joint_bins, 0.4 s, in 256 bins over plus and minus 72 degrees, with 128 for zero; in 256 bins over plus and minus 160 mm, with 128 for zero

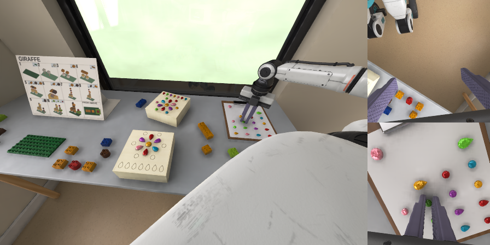R joints 72 102 -83 101 92 -78 -107, 303 -574 20, 0 0 -100, -96 -28 0, 13. L joints 132 61 -94 111 -58 113 -125, 344 289 298, 0 0 -100, 0 100 0, 128. Torso joints 236. Base. Head -37 46. Camera 134 -49 467, 55 -42 -72, -61 -80 0

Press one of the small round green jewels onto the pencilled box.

132 126 141 136 130 111 139 0 128 128 128 128 128 128 128 255 128 128 128 128 128 128
